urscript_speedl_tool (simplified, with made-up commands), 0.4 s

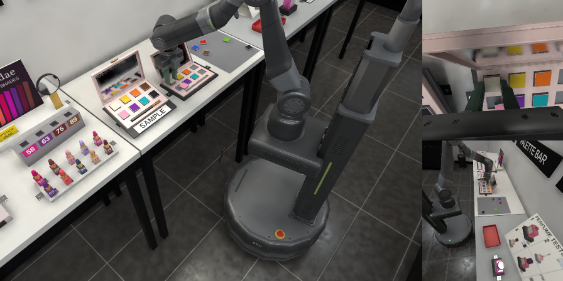R -152 814 1009, -1 100 0, 65 0 76, 28. Camera 1708, 1 77 64, 100 -1 0

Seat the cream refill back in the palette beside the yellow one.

speedl(in_tool([-0.001, 0.000, 0.003, 0.00, 0.00, 0.00]), a=5)
rq_move(195)
